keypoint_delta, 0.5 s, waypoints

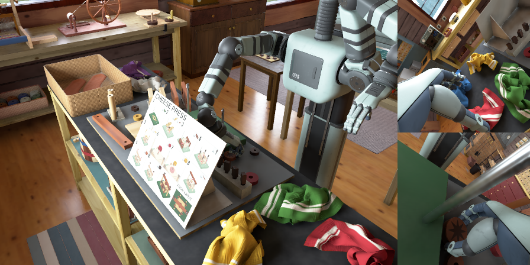R 124 784 1033, 0 100 0, 100 0 -3, 43, tips 13 8 105, 20 63 105, 5 62 105, -9 34 53. L 441 478 775, 0 100 0, 82 0 58, 81, tips 13 10 103, 18 -89 104, 3 -89 105, -11 -90 102. Base. Camera 1633, 0 55 84, 100 0 0

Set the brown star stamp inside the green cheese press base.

R502438501515499499486499500t500515498i499491498m500492498r500500497 L500500500 B500500500
